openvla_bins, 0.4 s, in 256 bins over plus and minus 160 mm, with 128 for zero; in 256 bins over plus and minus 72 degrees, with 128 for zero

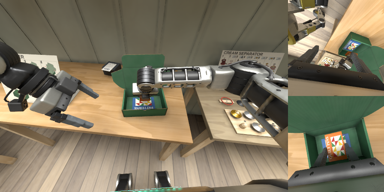R 3 -7 527, -2 25 97, 100 -4 3, 54. L -172 40 315, 49 51 70, -17 -73 66, 106. Base. Head -3 48. Camera 510, 0 -67 -74

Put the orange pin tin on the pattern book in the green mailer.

127 129 131 128 128 128 105 128 128 128 128 128 128 246 128 128 128 128 128
